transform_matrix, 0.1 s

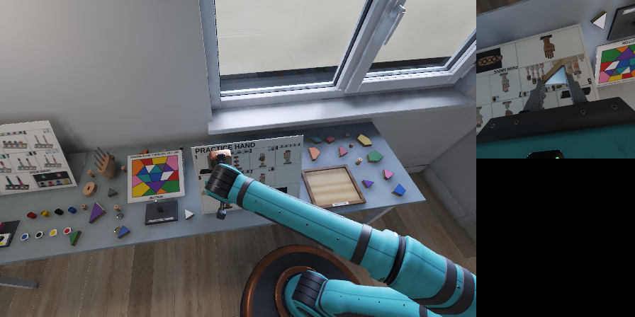R 493 172 195, 42 -13 -90, 30 95 1, 42. Camera 140 298 898, 51 -26 -82, -45 -89 1
matrix: -0.858 0.299 0.417 0.493 0.271 0.954 -0.125 0.172 -0.436 0.006 -0.900 0.195; gripper: 0.042

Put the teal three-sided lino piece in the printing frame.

matrix: -0.844 0.348 0.407 0.457 0.312 0.937 -0.154 0.090 -0.435 -0.003 -0.900 0.190; gripper: 0.040
